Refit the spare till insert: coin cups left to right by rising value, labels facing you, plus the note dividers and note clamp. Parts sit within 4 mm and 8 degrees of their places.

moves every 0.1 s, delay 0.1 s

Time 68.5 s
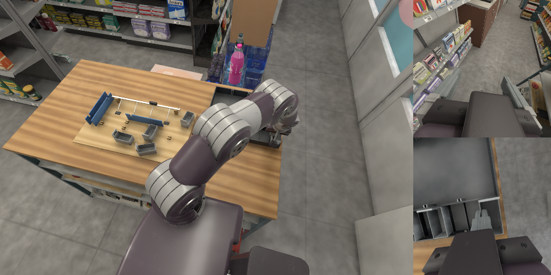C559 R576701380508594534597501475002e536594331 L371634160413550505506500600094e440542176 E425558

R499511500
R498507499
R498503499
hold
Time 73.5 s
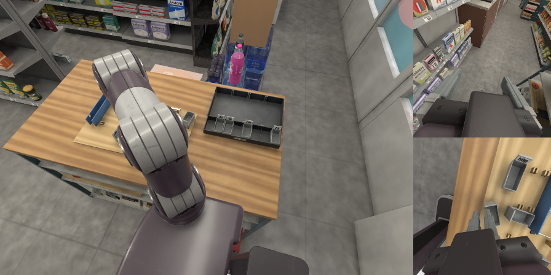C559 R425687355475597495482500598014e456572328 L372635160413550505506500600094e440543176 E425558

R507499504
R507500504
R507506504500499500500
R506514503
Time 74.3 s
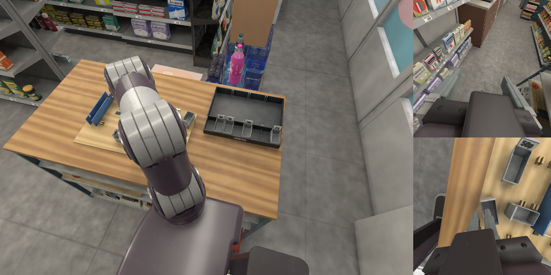C559 R429696358475597495481501598014e458579333 L372635160413550505506500600094e440543176 E425558

R501519499
R501514499
R500509499
R500504500
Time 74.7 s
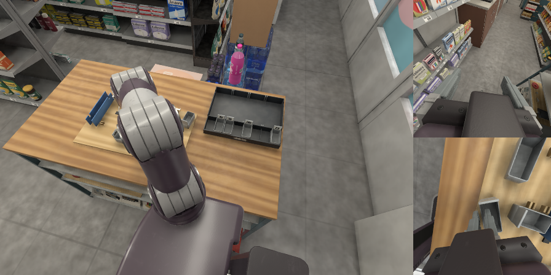C559 R430705358475597495481501598014e457587334 L372635160413550505506500600094e440543176 E425558

hold
hold
hold
R500500500500500500486
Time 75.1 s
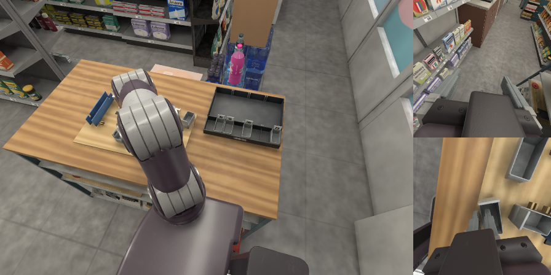C559 R429706358475597495481500598014e457588335 L372635160413550505506501600094e440543176 E425558

hold
hold
hold
R501498499
R501490499
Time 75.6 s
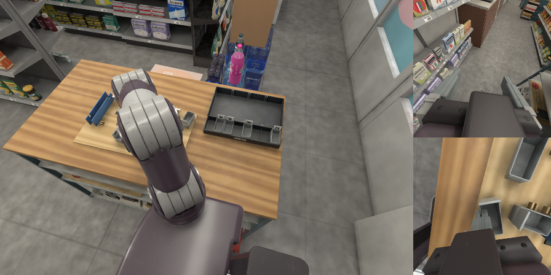C559 R429706358475597495481500598002e457588335 L372635160413550505506500600094e440543176 E425558

R500479500
R500464500e503468495 Le500500501
R503454500500501500500
R514457502500505500500
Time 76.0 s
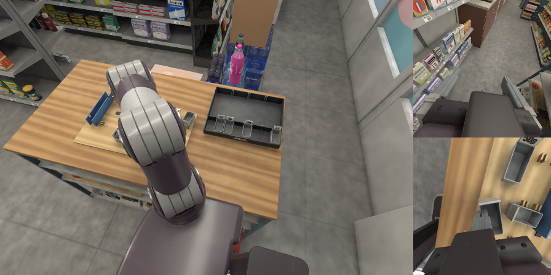C559 R429696358474597496482499598002e458581333 L372635160413550505506500600094e440543176 E425558

R526468504499509500500
R536482507499514500500
R541494508500517500500
R543499508500518499500
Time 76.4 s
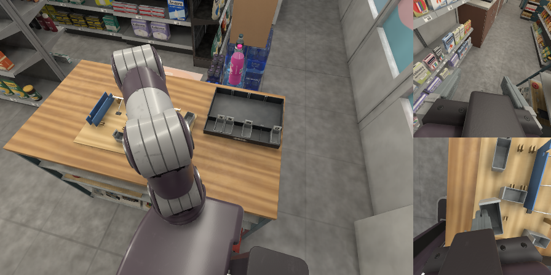C559 R441684360473596500498500600002e466569329 L372635160413550505506500600094e440543176 E425558

R543500508500518499500
R543500509500519499500
R543500508500519499500
R543500508500519499500
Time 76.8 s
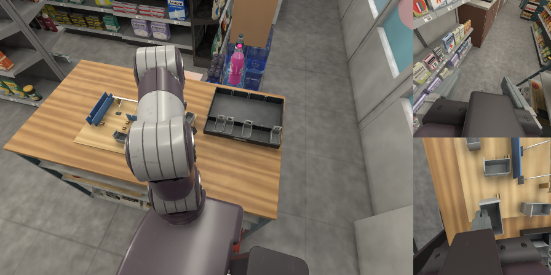C559 R459684364474596507525500597002e476568328 L372635160413550505506500600094e440543176 E425558

R543500508500519499500
R543501508499519499500
R543500508499519499500
R543500508500519499500
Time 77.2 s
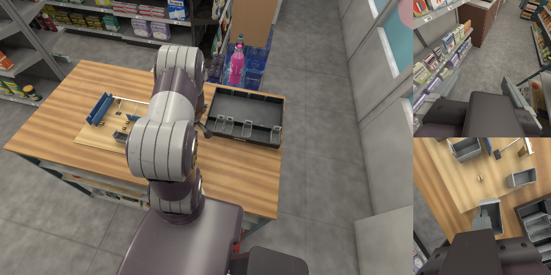C559 R478684367476596513550501586002e486568328 L371635160413550505506500600094e440543176 E425558

R543500508500518499500
R543501508500519499500
R543500509500519499500
R544500509500519499500
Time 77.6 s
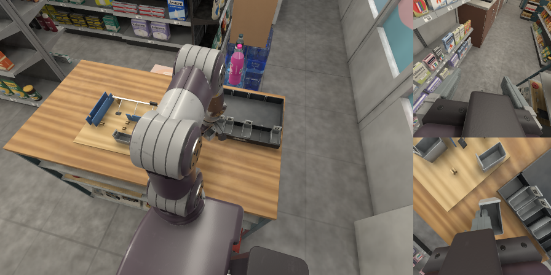C559 R496684371481596519572501570002e495568328 L371635160413550505506500600094e440543176 E425558

R544500508500519499500
R544500508500519499500
R544500508500519499500
R544500508500519499500
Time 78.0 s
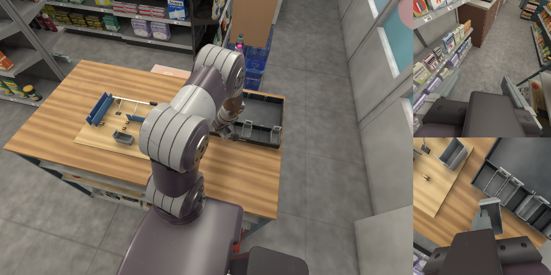C559 R515684374486596523588501547002e504569329 L371635160413550505506500600094e440543176 E425558

R543500508500518499500
R543500508500518499500
R544499508500519499500
R544499508500519499500
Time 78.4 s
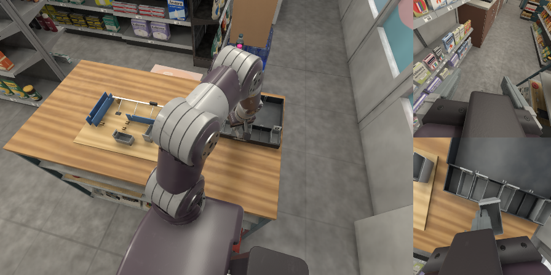C559 R533684377493597525597501522002e513572331 L371635160413550505506500600094e440543176 E425558

R544500508500519499500
R543500507500519499500
R543500507500519499500
R541504507500518499500
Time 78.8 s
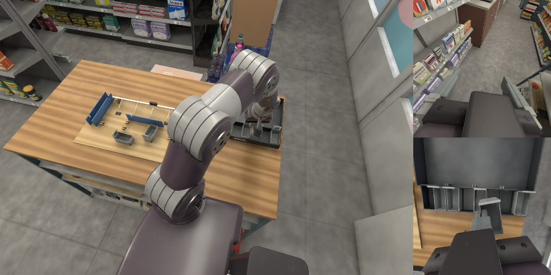C559 R552684380500597526600501495002e521575332 L371635160413550505506500600094e439543176 E425558

R537508506500516499500
R525511505501511499500
R512512502501506499500
R504508500
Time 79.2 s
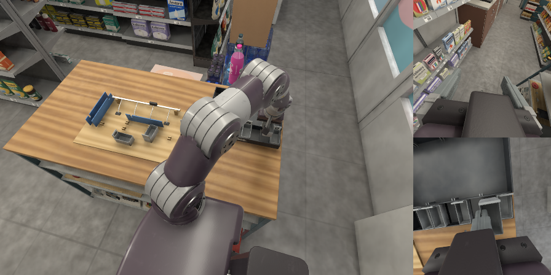C559 R565689383505597525597501475002e528582334 L371635160413550505506501600094e439543176 E425558

hold
hold
hold
R499505500
R499511500500499499500
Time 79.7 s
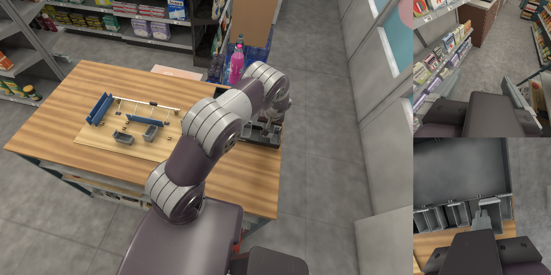C559 R566690383506597525597501474002e529584334 L371635160413550505506501600094e440543176 E425558

R498515499
R498516499500500499500
R499516499
R499514499
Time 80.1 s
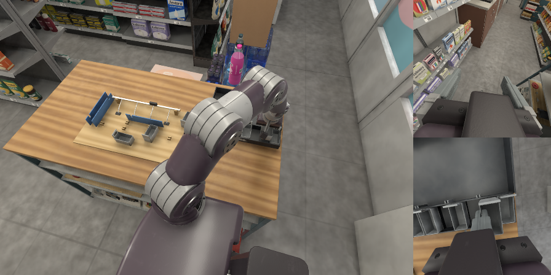C559 R565696383507597525597500475002e530588336 L371635160413550505506501600094e439543176 E425558

R499514499
R499514499
R499513499
R499511500
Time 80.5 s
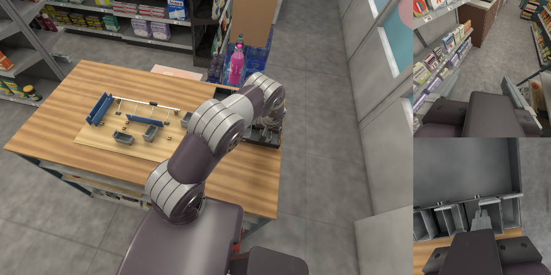C559 R565703383507597525597500475002e531594337 L371635160413550505506501600094e439543176 E425558

R499507500
R499504499
hold
hold
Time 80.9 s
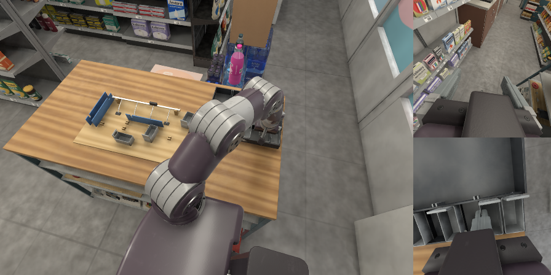C559 R566707383507597525597500475002e531597337 L371635160413550505506501600094e439543176 E425558

hold
hold
R499499500500500500512
R499497500
R499487499500500499500
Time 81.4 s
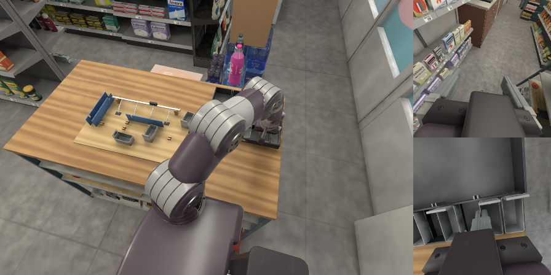C559 R566707383507597525597500475013e531597337 L371635160413550505506501600094e439543176 E425558

R499475499500500499504
R495461500
R489453501
R474461507
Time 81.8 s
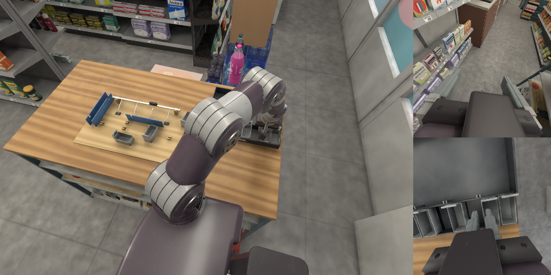C559 R564695383508596525597499475018e529589336 L371635160413550505506501600094e439543176 E425558

R459477513500500500500
R450490517
R447496517501500500500
R445499516
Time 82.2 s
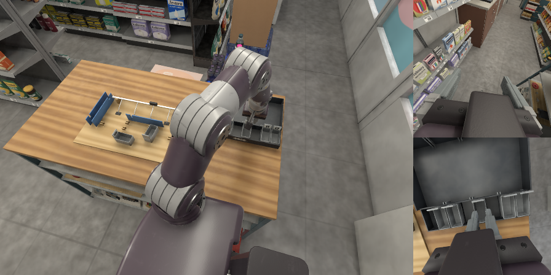C559 R547686389508596525597498474018e519577338 L371635160413550505506501600094e440543176 E425558

R445499515
R446499515501500501500
R445499514501501501500
R444500513
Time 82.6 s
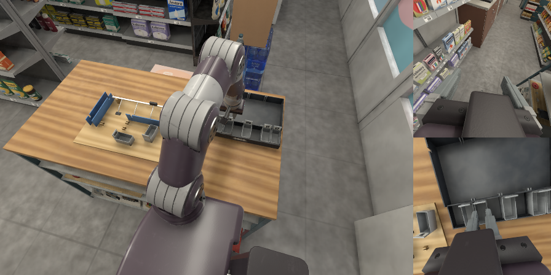C559 R525686395508596527597499474018e506574343 L371635160413550505506501600094e440543176 E425558

R444500511501500500500
R443500510
R443499508
R443499505501500501500
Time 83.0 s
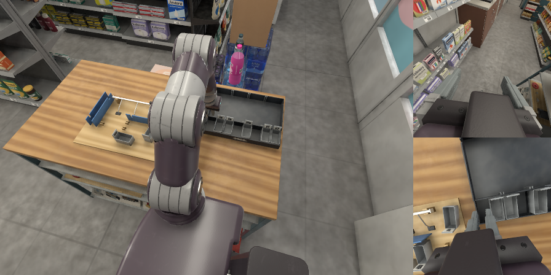C559 R501686400509596527596498473018e492573346 L371635160413550505506501600094e440543176 E425558

R443500502
R444500501501501500500
R444500499
R444500496501500501500
